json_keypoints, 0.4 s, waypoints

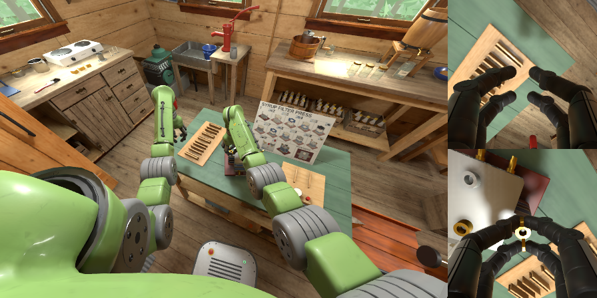R 597 99 154, 0 0 -100, -59 81 0, 0, tips 19 -7 146, 18 7 145, -18 9 145, -18 -6 146. L 563 381 220, 0 0 -100, -46 89 0, 14, tips 18 15 146, 18 -15 146, -18 -15 147, -18 15 147. Base. Camera 106 19 836, 58 14 -80, 24 -97 0
{"right": {"points": [596.1, 99.0, 273.6, 602.4, 91.2, 153.6, 590.7, 107.4, 153.6], "thumb": [18.8, -6.9, 145.8], "index": [18.4, 7.4, 145.5], "middle": [-18.4, 8.9, 145.5], "ring": [-18.4, -5.9, 145.9]}, "left": {"points": [562.9, 381.5, 340.0, 555.2, 396.6, 220.0, 570.8, 366.2, 220.1], "thumb": [18.5, 15.0, 146.3], "index": [18.4, -15.3, 146.5], "middle": [-18.4, -15.4, 146.7], "ring": [-18.4, 14.6, 146.7]}, "base": [0.0, 0.0, 0.000]}

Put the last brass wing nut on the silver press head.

{"right": {"points": [596.3, 100.6, 273.4, 595.0, 90.9, 153.4, 598.2, 110.6, 153.4], "thumb": [18.7, 9.2, 137.6], "index": [17.4, -16.4, 131.5], "middle": [-19.4, -10.6, 134.8], "ring": [-19.4, 12.5, 136.6]}, "left": {"points": [563.2, 381.5, 339.9, 555.5, 396.7, 219.8, 571.1, 366.2, 219.9], "thumb": [18.5, 14.4, 146.3], "index": [18.4, -16.0, 147.0], "middle": [-18.4, -15.1, 146.6], "ring": [-18.4, 14.5, 146.0]}, "base": [-0.1, 0.1, 0.000]}
